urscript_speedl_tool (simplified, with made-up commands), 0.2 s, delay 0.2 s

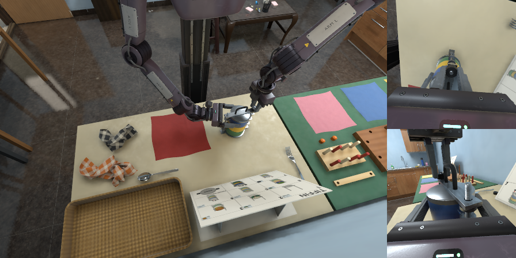R 215 724 496, 100 0 -9, -9 0 -100, 96. L 288 672 513, 0 100 0, 36 0 -93, 23. Base. Camera 844, 1 86 51, 100 -1 0

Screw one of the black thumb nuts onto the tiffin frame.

right: speedl(in_tool([0.000, 0.000, 0.000, 0.00, 0.00, 0.00]), a=5)
right: rq_move(45)
left: speedl(in_tool([0.000, 0.000, 0.000, 0.00, 0.00, 0.18]), a=5)
left: rq_move(254)
set_base([0.000, 0.000, 0.00])
